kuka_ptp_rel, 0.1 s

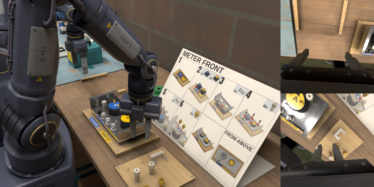R joints -17 12 -22 126 -22 44 -33, 340 -246 112, -1 1 -100, 71 -70 -1, 31. L joints -16 6 -14 124 -24 53 17, 335 237 151, 1 0 -100, 1 -100 0, 110. Torso joints 472. Base. Camera 15 -777 595, 45 74 -49, 85 -52 0

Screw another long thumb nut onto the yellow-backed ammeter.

R: PTP_REL {A1 3.29, A2 0.37, A3 -0.66, A4 -0.37, A5 0.20, A6 -1.55, A7 -6.32}
